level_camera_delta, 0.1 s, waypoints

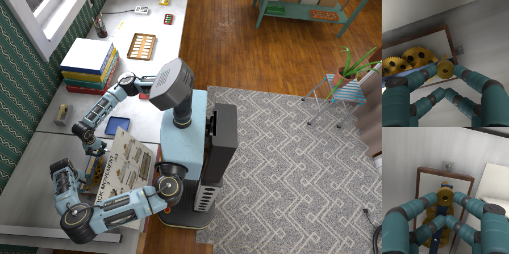R -419 1071 486, 1 100 -1, 99 -1 12, 18, tips 18 -17 130, 19 17 131, -19 5 127, -19 -7 127. L -455 1072 309, 0 100 -1, -37 0 -93, 18, tips 19 17 131, 19 -18 131, -19 -7 127, -19 5 127. Base. Camera 1166, 6 85 53, 100 -7 0

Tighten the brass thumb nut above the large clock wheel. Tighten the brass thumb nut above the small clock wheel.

R492500502500550501486t500512495i500480492m500492496r500507497 L504500507500550500486t500487495i500521491m500507497r500493496 B501500500
